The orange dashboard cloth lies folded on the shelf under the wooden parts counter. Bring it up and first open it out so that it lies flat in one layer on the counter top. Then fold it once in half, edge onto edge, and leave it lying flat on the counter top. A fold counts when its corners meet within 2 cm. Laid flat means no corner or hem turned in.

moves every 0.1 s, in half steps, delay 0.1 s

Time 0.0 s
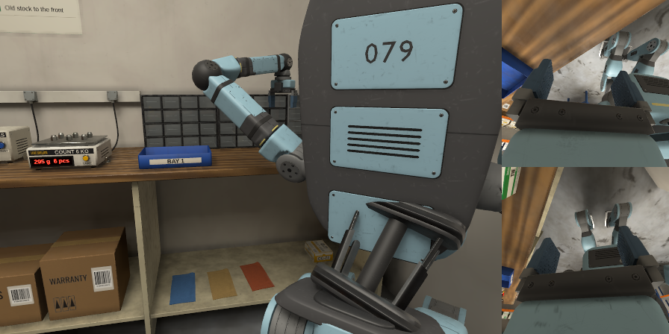C513 R643513569500600500583500444094e702483489 L537513595500600500583500445094e466483527

hold
R500498500 L500498500
R500490500e500490500 L500490500e500490500
R500478500e500478500 L500478500e500478500
R500468500e500468500 L500468500e500468500
R500462500e500462500 L500462500e500462500
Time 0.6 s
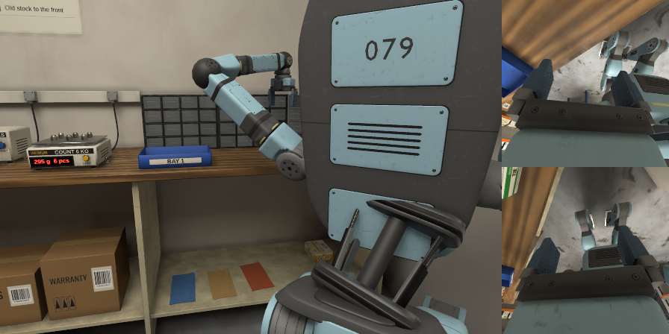C513 R643511569500600500583500444094e701481489 L537511595500600500583500445094e466481526

R500454500e498458501 L500454500e502458499
R500452500e497458499 L500452500e502458499
R500458500e500460500 L500458500e500460500
R500458500e500460500 L500458500e500460500
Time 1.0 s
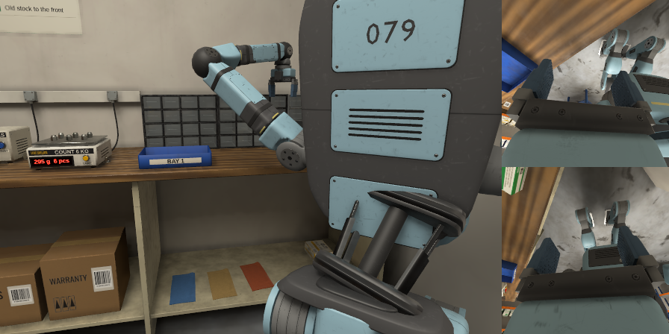C513 R643501569500600500583500445094e701472489 L537501595500600500583500445094e467472526

R500462500e500460500 L500462500e500460500
R500462500e500460500 L500462500e500460500
R500460500e500460500 L500460500e500460500
R500460500e500460500 L500460500e500460500
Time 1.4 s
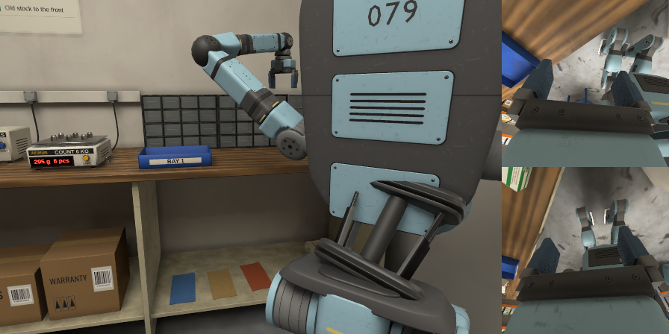C513 R643492569500600500583500445094e701463489 L537492595500600500583500445094e467463526

R500460500e500460500 L500460500e500460500
R500462500e502460499 L500462500e500460500
R500460500e500460500 L500460500e500460500
R500458500e500460500 L500460500e500460500
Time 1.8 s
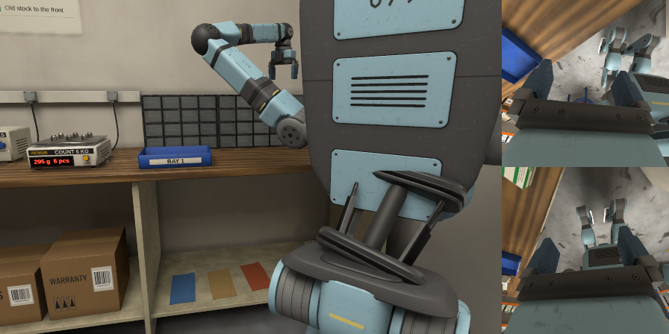C513 R643483569500600500583500445094e701454489 L537483595500600500583500445094e467454526

R500458500e500460500 L500460500e500460500
R500460500e500460500 L500460500e500460500
R500462500e500460500 L500460500e500460500
R500462500e500460500 L500460500e500460500
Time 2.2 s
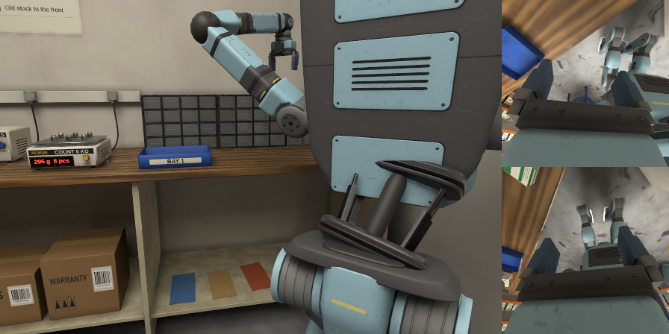C513 R643473569500600500583500445094e701445489 L537473595500600500583500445094e467445526

R500462500e502460499 L500462500e498460501
R500460500e502460499 L500460500e498460501
R500460500e500460500 L500460500e500460500
R500464500e500462500 L500464500e500462500
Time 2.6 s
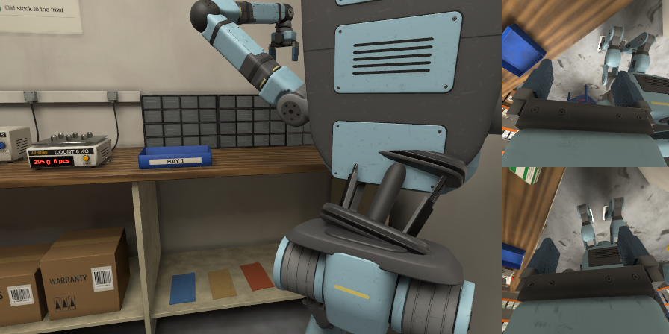C513 R643465569500600500583500444094e701436489 L537465595500600500583500445094e467436526

R500472500e503464501 L500472500e498464501
R500482500e504474500 L500484500e496474502
L500494500
hold
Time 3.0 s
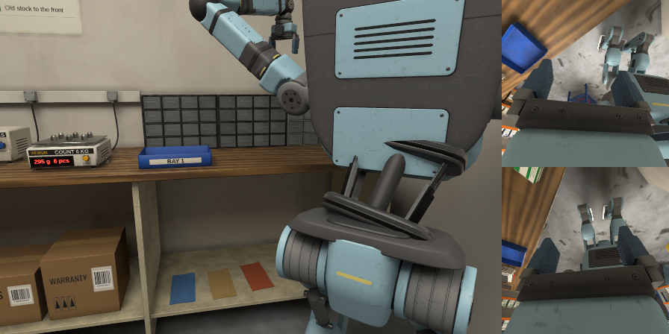C513 R643458569500600500583500444094e702428489 L537458595500600500583500445094e466428527

hold
hold
hold
L517512507497504499500
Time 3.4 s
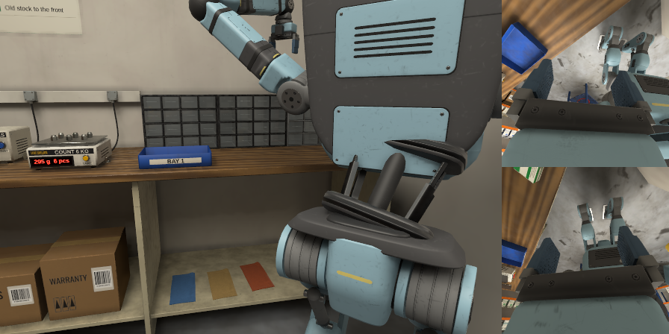C513 R643458569500600500583500444094e702428489 L537458595500600500583500445094e466428527

L537528515492510497500
L558546526487514497500
L573558532485516497500
L580564529481518494500
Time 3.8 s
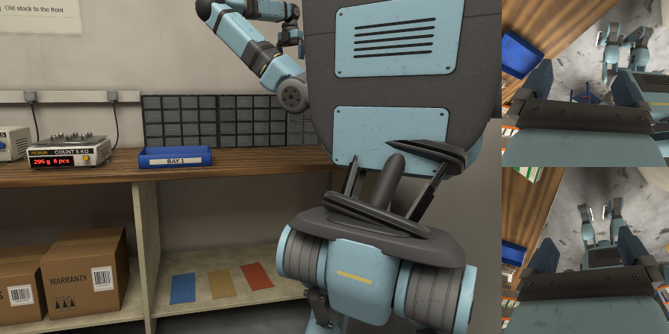C513 R643458569500600500583500445094e702428489 L547466599501600493578495438094e470427534

L581564522480518492500e540520592
L582564516481518489500e539524590
L584566511480516488500e548514576
L586566501479516486500e552516570
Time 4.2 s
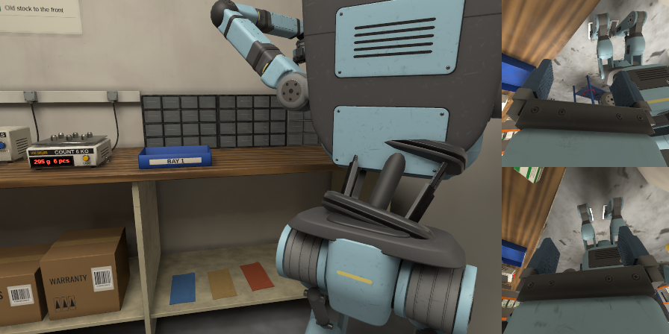C513 R643458569500600500583500445094e702428489 L565480603505597477569480430094e480430553

L584564488477514485500e539540577
L575562475475514481500e527546570
L561562466473514478500e518542553
L540556455475512477500
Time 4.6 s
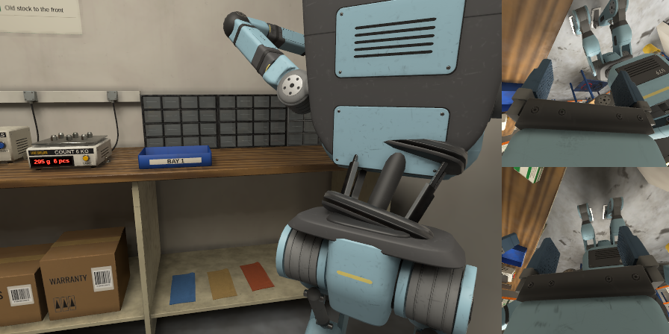C513 R643458569500600500583500445094e702428489 L583495600512590459557460428094e490436569

L519552445477512473500
L496550444481512472500
L476554445484510470500
L466560443485510467500
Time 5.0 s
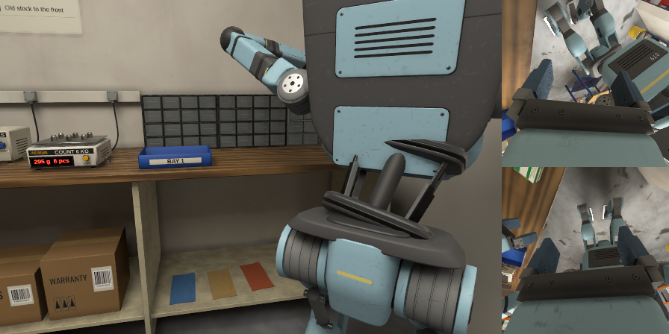C513 R643458569500600500583500444094e702428489 L585507588524579443540439432094e486448575

L463566440488508468500
L466572439492504471500
L470576437496502475500
L474578437496498479500
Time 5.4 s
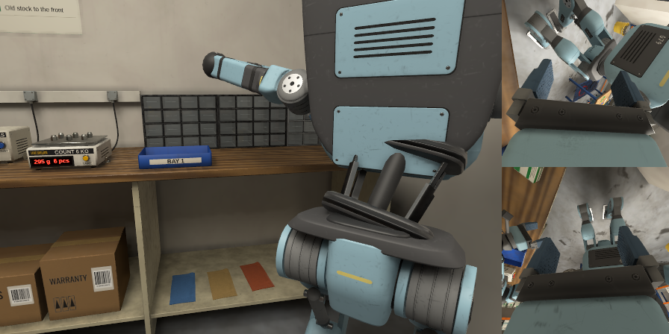C513 R643458569500600500583500445094e702428489 L578522575539566436521426436094e469471572

L479580437496496484500
L482582438499494489500
L482580438499492494500
L480582438499490498500
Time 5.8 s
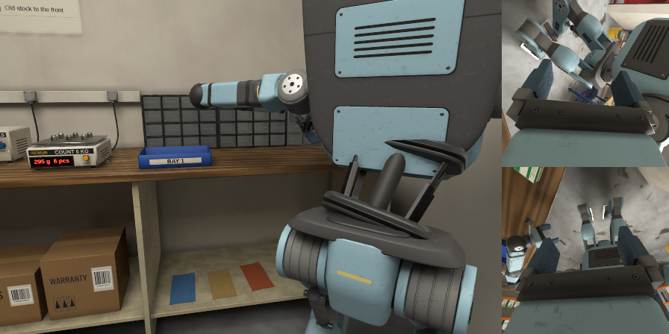C513 R643458569500600500583500445094e702428489 L573540561548560437515423438094e456501563

L476584440501490502500
L473584442503490505500
L470584446502488508500e474548410
L466586450503486510500e477526411
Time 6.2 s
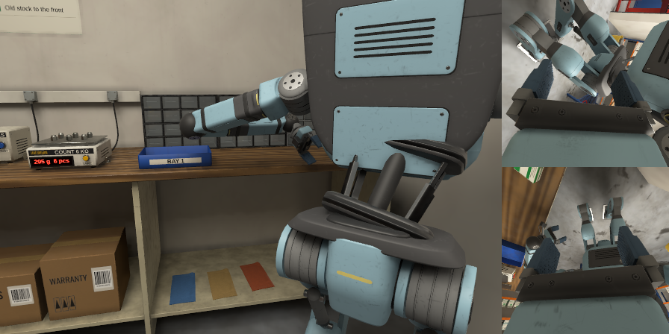C513 R643458569500600500583500445094e701428489 L567559547553561441521424439094e450527543

L460586453505486513500
L455586456505486518500
L450588463506486520500e491530390
L444588470509486522500e505558360
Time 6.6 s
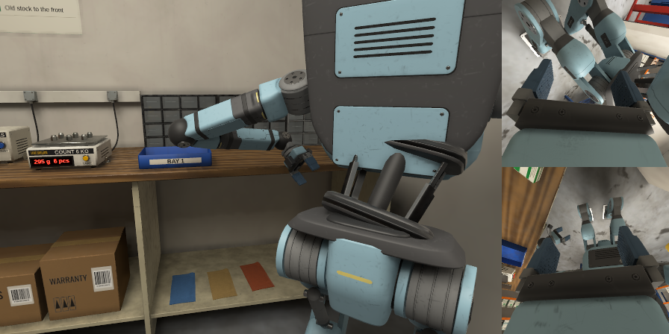C513 R643458569500600500583500445094e702428489 L558578537552569449536429440094e444532523

L440586475510486524500e512550361
L435584482511484526500e519532371
L429582489514484527500e526524375
L424580496515484528500e539532374
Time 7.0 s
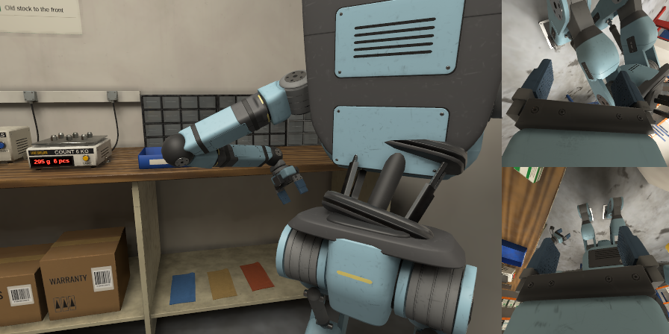C513 R643458569500600500583500445094e702428489 L544598532544581461555442440094e446542492

L422578502516484530500e545532387
L421574504517484529500e550526400
L418572511517486529500e544518419
L416568516519486528500e549524430
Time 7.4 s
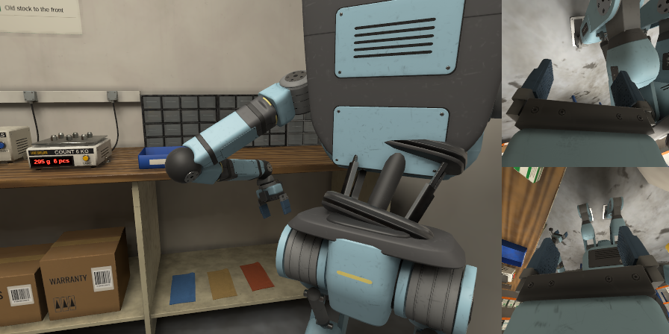C513 R643458569500600500583500445094e701428489 L526615532529593476573463442094e456548466

L417564522519486528500e542522445
L416562525521486528500e527512468
L417558527521488528500e517506480
L431546524516490523500
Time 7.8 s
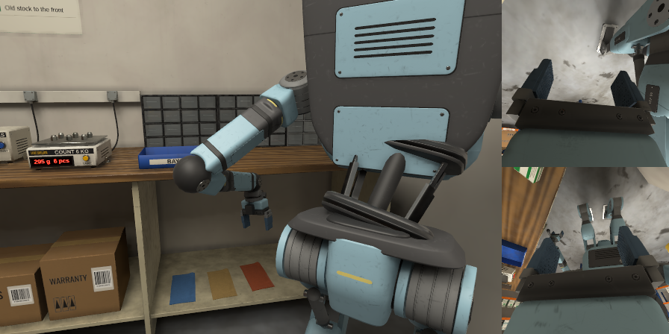C513 R643458569500600500583500445094e701428489 L508629536510599492584487447094e464551454

L453532517513492516500
L476516510
L494504505504500503500
hold
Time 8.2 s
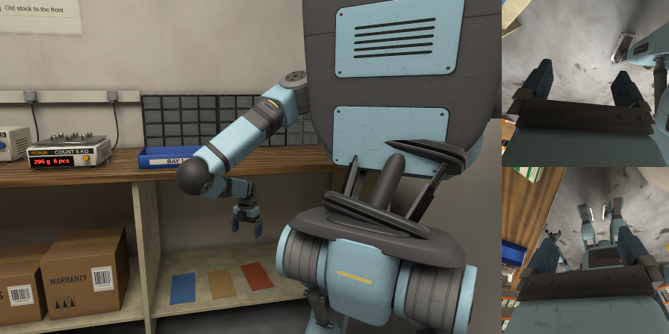C513 R643458569500600500583500445094e702428489 L499635539500600500587500450094e466552452

hold
L500500500
hold
R500502500 L500502500
R500510500e500508500 L500510500e501510502
R500518500e500520500 L500518500e500520500
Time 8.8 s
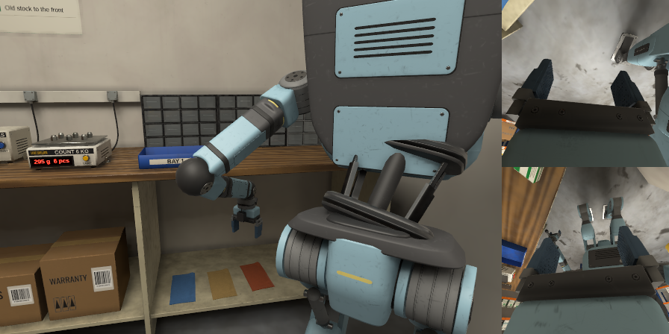C513 R643459569500600500583500445094e702428489 L499635539500600500587500450094e466552452

R500528500e500530500 L500528500e500530500
R500536500e500536500 L500536500e500538500
R500544500e500542500 L500544500e501544502
R500550500e503546501 L500550500e501548502
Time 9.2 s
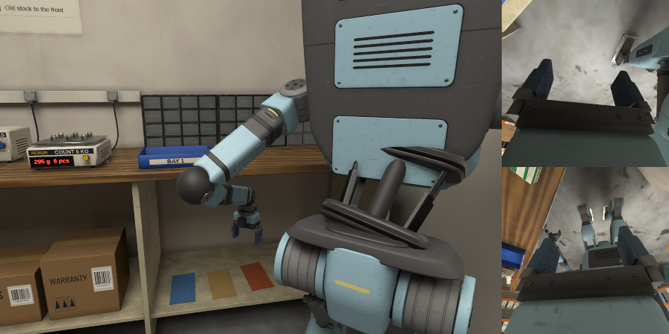C513 R643466569500600500583500445094e702434489 L499643539500600500587500450094e466559452

R500552500e503546501 L500552500e502548504
R500548500e503544501 L500548500e501546502
R500542500e500542500 L500542500e501542502
R500540500e500540500 L500540500e500542500
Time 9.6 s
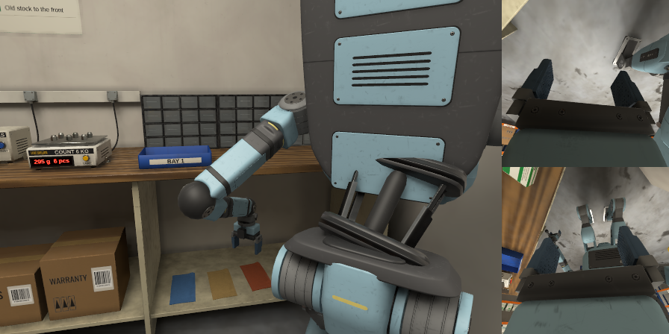C513 R643477569500600500583500444094e702445490 L499654539500600500587500450094e467569452

R500542500e500542500 L500542500e501542502
R500540500e500540500 L501540502e500542500
R500540500e500540500 L501540502e501542502
R500538500e500540500 L500538500e500540500
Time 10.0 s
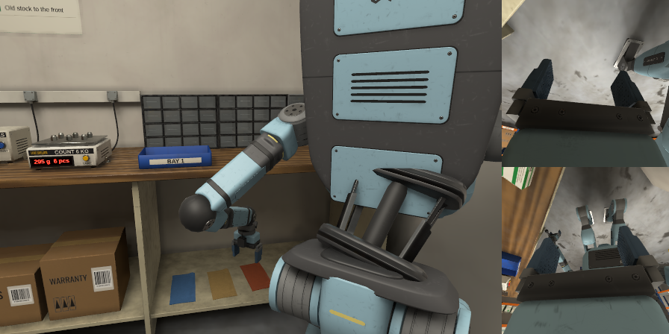C513 R643486569500600500583500444094e702454490 L499663540500600500587500450094e467578452

R500540500e500540500 L500540500e500540500
R500538500e500540500 L500538500e498540501
R500540500e500540500 L500538500e498540501
R500540500e500540500 L500540500e500540500
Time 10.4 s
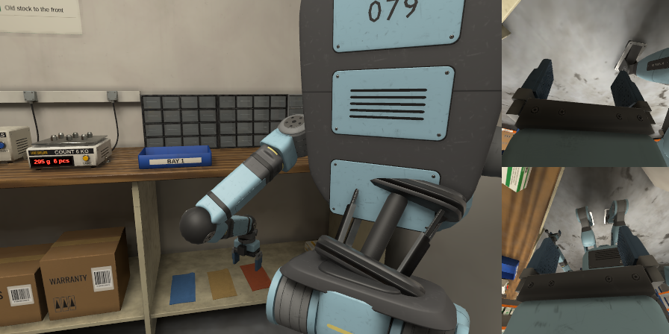C513 R643495569500600500583500444094e702463490 L499672540500600500587500450094e467587452

R500540500e500540500 L500542500e500540500
R500540500e500540500 L500540500e500540500
R500542500e500540500 L500540500e500540500
R500538500e500538500 L500536500e500540500
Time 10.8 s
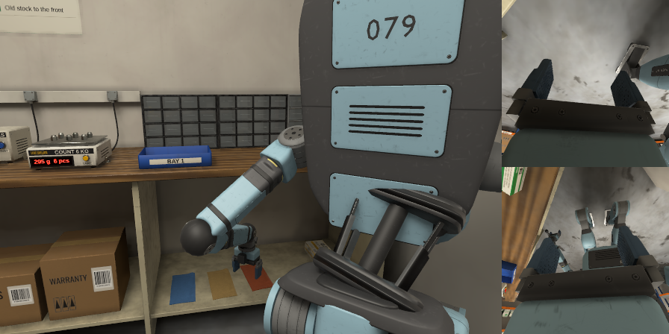C513 R643504569500600500583500445094e702472490 L499681540500600500587500450094e467596452

R500538500e500540500 L500538500e500540500
R500540500e500540500 L500540500e500540500
R500540500e500540500 L500540500e500540500
R500534500e497538499 L500534500e500538500
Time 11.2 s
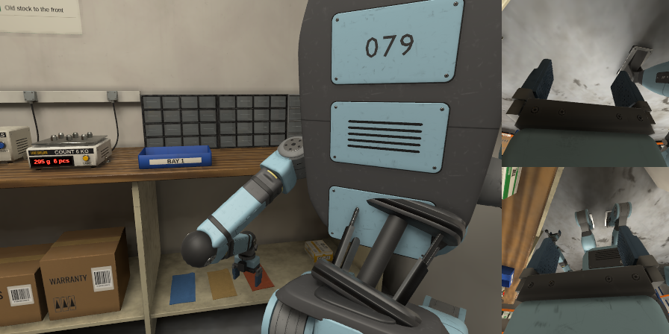C513 R643513569500600500583500444094e702481490 L499690540500600500587500450094e467605452

R500524500e495534498 L500526500e497534499
R500516500e497522499 L499516498e497522499
hold
R500502500 L500502500
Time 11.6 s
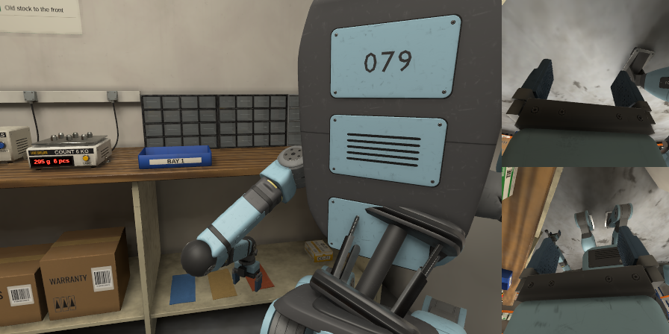C513 R643518569500600500583500445094e701488489 L499695539500600500587500450094e466612452

hold
hold
hold
L503512519500506500466
L508524541500512500500
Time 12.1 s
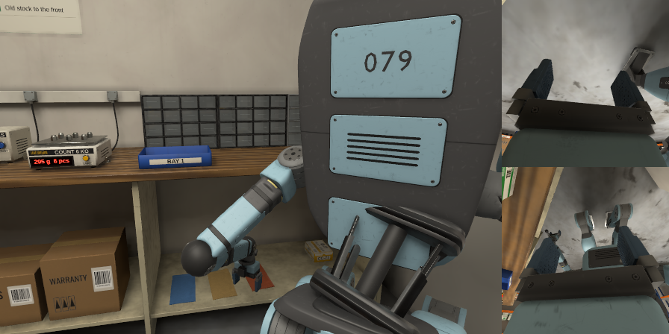C513 R643518569500600500583500445094e701488489 L499695540500600500587500450094e466612452

L513536565500520500500
L517544581501526502500
L519548589501528502500
L519548589500526500500
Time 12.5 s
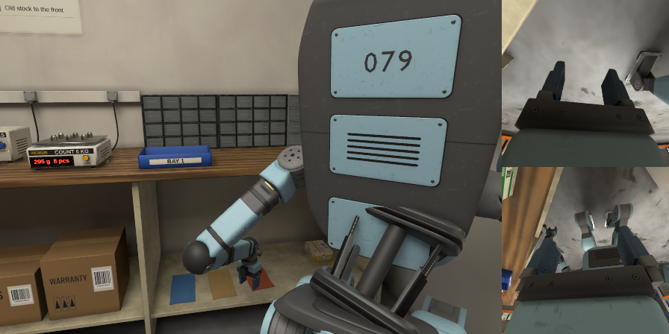C513 R643518569500600500583500445094e702488489 L502702553500600501579501438060e464620467

L519548589500526500500
L518548587501528502500e513538592
L518548587503528501500
L519548589503528501500
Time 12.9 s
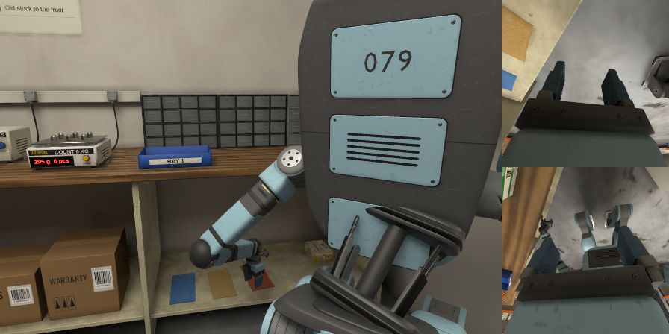C513 R643518569500600500583500445094e702488489 L506713573499600501564501423060e465629490

L519548589500528500500
L519548589500526500500
L518546587503526501500
L519544585503526501500
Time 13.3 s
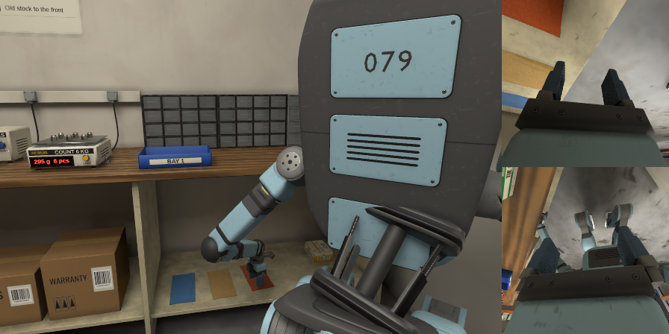C513 R643518569500600500583500445094e702488489 L510724593499600501546502411060e471635511

L515536569501522502500
L511526548500516500500
L506514524
hold
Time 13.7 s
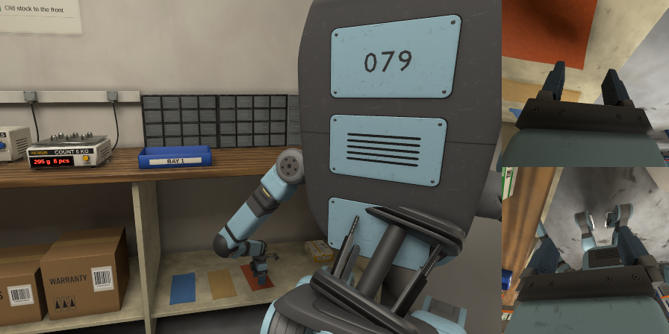C513 R643518569500600500583500445094e702488489 L514733608499600502531502405060e480639526

hold
L500500500
L502502499500500500468
L509514500
L514530502
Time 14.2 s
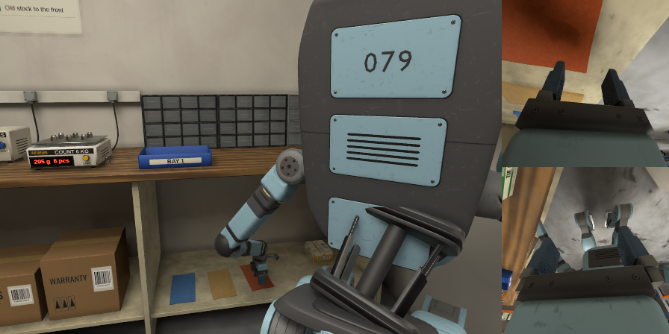C513 R643518569500600500583500444094e702488489 L514733609499600502530502405060e481639526

L520542503
L522546504
L517542503
L508530503
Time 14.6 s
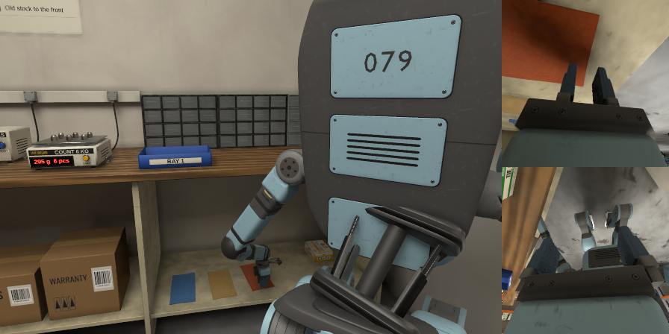C513 R643518569500600500583500445094e702488489 L518742609499600502530502405028e488643529

L505520502
L502516499
hold
hold
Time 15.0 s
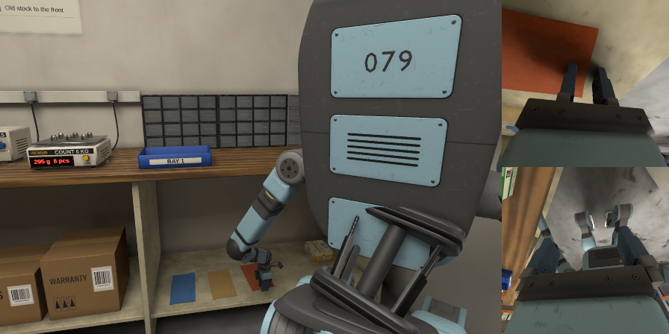C513 R643518569500600500583500445094e702488489 L519746610499600502530503405028e491645530

L500510500500500500500
R498500501
hold
L500508500500502500493
L499506503
L496506506499500498485
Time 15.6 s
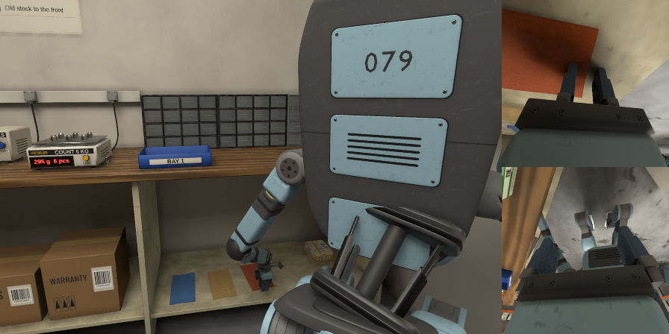C513 R643518569500600500583500444094e702488489 L519746610499600504530504405028e491645530

L496506506
L495506507498500501493
L495506512498500501493
L496508509
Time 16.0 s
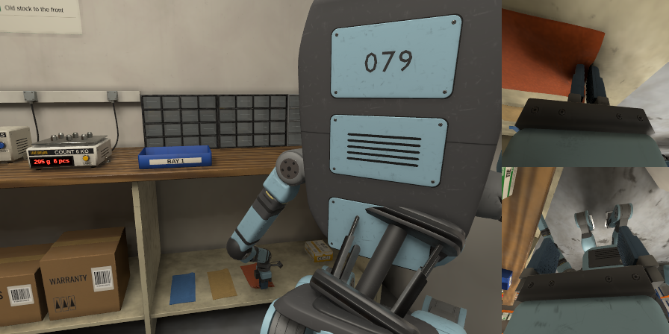C513 R643518569500600500583500445094e702488489 L519746612499600503530503405007e492645531

L495508503
L496506500
L497504499
L497500495
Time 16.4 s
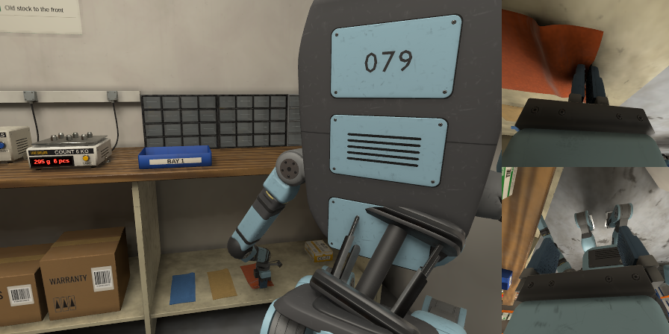C513 R643518569500600500583500445094e702488489 L518746613499600503530503405007e492645533

L497492486500502500500
L497490472508504503500e478498462
L494494462522504507500
L494498458530504510495
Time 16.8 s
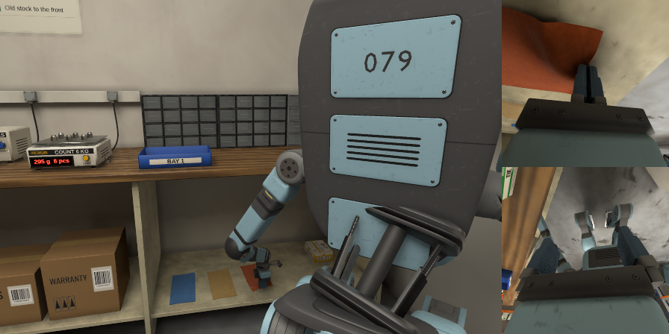C513 R643518569500600500583500445094e702488489 L518744610498600505528506404003e489644528

L494498458531506509500
L496498457533506508500
L495498455533504508500
L493498456531504509500
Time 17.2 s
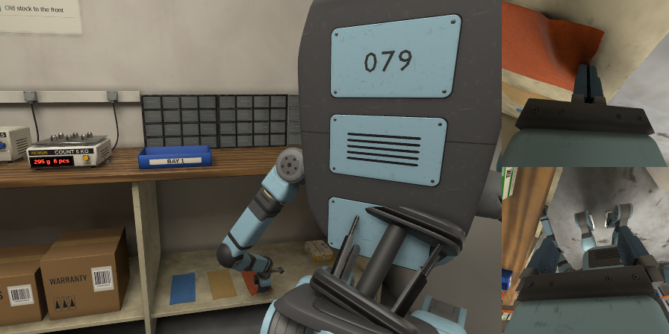C513 R643518569500600500583500444094e702488489 L517744601493595529523530407002e483644513

L494498458530506507500
L494498458532506506500
L496498457533506508500
L496498462530504507500
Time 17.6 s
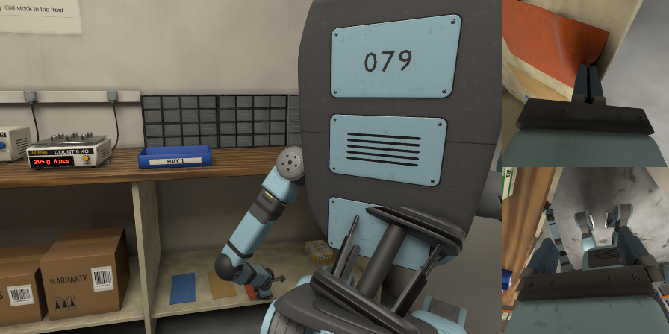C513 R643518569500600500583500445094e702488489 L515743591490585551518552417002e485645494

L496498471523504506500
L497498481513502504500
L498500492505500502500
hold
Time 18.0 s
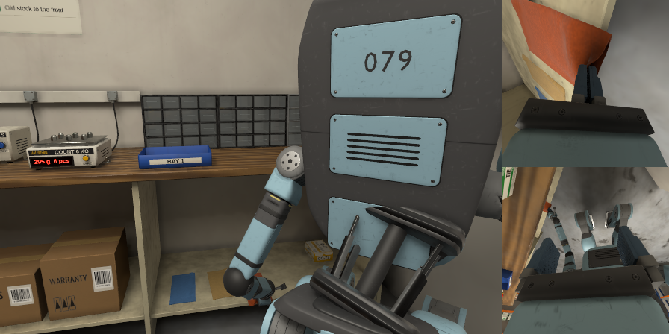C513 R643518569500600500583500444094e702488489 L515743584488575565513566426002e494648479

hold
hold
L500500500500500500540
L502504495500500500540
L503508487500500500540
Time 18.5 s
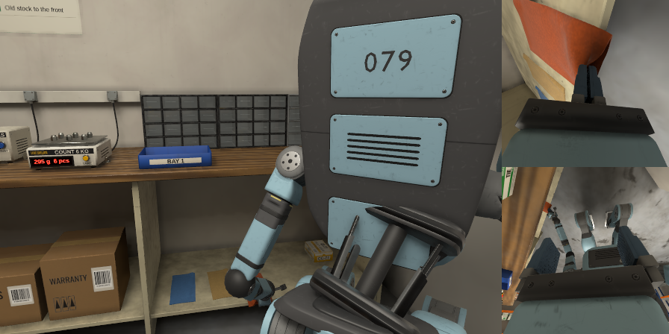C513 R643518569500600500583500445094e702488489 L515743584488574566513567427002e494648478

L503514483500500500540
L503520487500500500540
L500524504500500500540
L496524522500500500522
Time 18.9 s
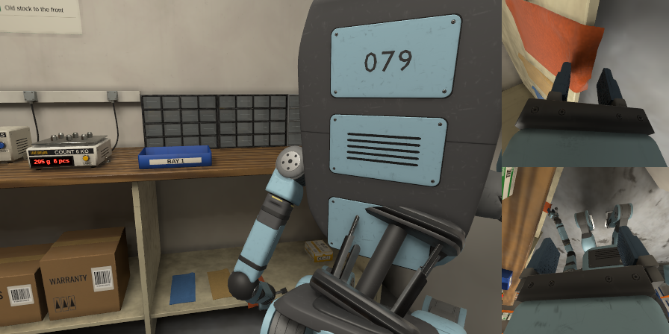C513 R643518569500600500583500444094e702488489 L515746581488574566513567427053e497649476

L493518530
L494510532
L496504527
L497498520500500500477
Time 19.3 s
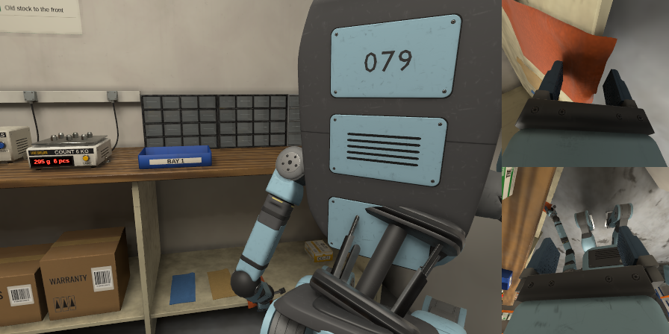C513 R643518569500600500583500445094e702488489 L514750588488574566513567427065e499651483

L498492505
L501486493500500500460
L503484487500500500460
L502486486500500500460
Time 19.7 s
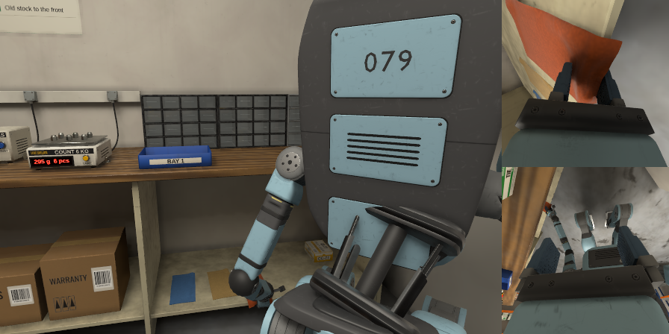C513 R643518569500600500583500444094e702488489 L514748588488574566513567427031e497651484

L503484489
L501486493
L501496493
L502498495
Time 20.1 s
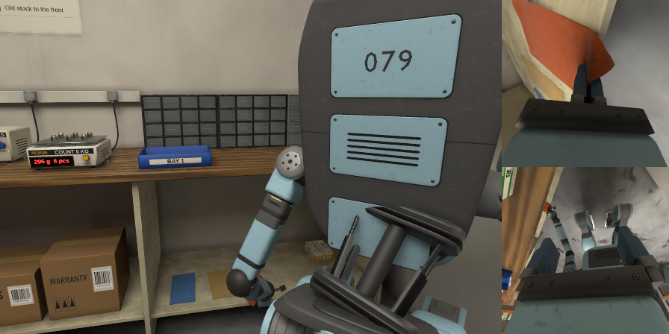C513 R643518569500600500583500444094e702488489 L514745585488574566513567427003e496649480

L501494497
L500490500
L498476505490500498500
L497460508478500496500
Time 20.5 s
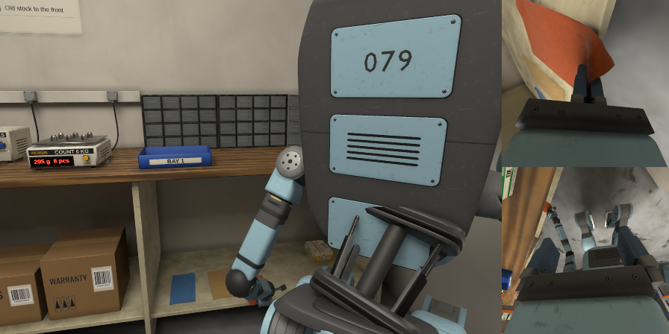C513 R643518569500600500583500445094e702488489 L515743585488575565513566426003e495649479

L500442504468500494500
L502434499468500494500
L502458499478502496500
L499486498
